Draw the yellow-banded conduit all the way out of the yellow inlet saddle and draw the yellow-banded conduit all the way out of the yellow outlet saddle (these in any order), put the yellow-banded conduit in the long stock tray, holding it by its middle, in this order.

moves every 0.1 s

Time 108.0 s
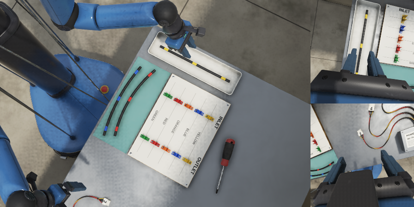C580 R430791224536593498439522424094e362761285 L525800350539590479453500412030e424760368

hold
hold
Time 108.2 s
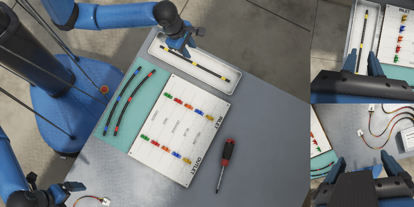C580 R430791224536593498439522424094e362761285 L525800350539590479453500412030e424760368

hold
hold
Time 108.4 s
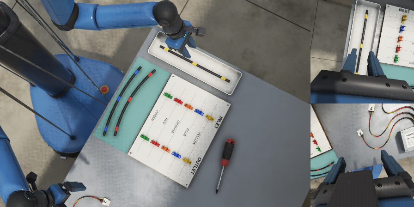C580 R430791224536593498439522424094e362761285 L525800350539590479453500412030e424760368

done
